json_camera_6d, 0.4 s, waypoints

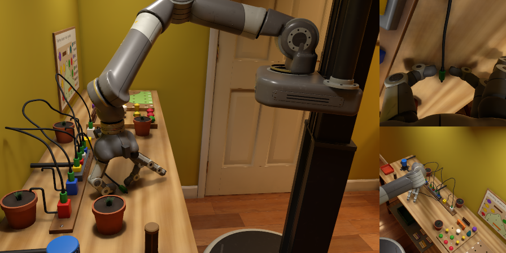R -195 170 867, 1 91 40, 75 -27 60, 26, tips 0 -25 157, 30 123 158, 0 24 160, -30 125 157. Camera 481, 6 -93 -35
{"arm": {"position": [-0.195, 0.170, 0.867], "rotation": [-0.658, -0.298, 0.691, 0.753, -0.272, 0.600], "gripper": 0.026, "thumb": [0.000, -0.025, 0.157], "index": [0.030, 0.123, 0.158], "middle": [0.000, 0.024, 0.160], "ring": [-0.030, 0.125, 0.157]}}

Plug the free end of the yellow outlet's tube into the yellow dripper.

{"arm": {"position": [-0.195, 0.171, 0.867], "rotation": [-0.658, -0.299, 0.692, 0.753, -0.272, 0.599], "gripper": 0.021, "thumb": [0.000, -0.021, 0.157], "index": [0.030, 0.125, 0.157], "middle": [0.000, 0.019, 0.160], "ring": [-0.030, 0.125, 0.157]}}
